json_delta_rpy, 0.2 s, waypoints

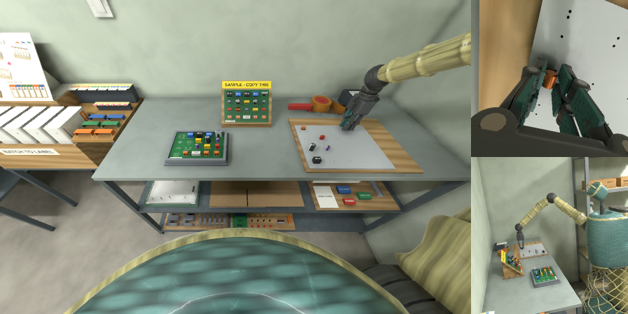R 727 -602 45, -1 -1 -100, -100 8 1, 19. Base. Camera 128 -7 554, 65 -5 -76, -7 -100 0

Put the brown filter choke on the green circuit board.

{"arm": {"position": {"x": 0.0, "y": 0.1, "z": -0.2}, "grip": 0.00}, "base": {"forward": 0.0, "left": 0.1, "turn_left": 0.0}}
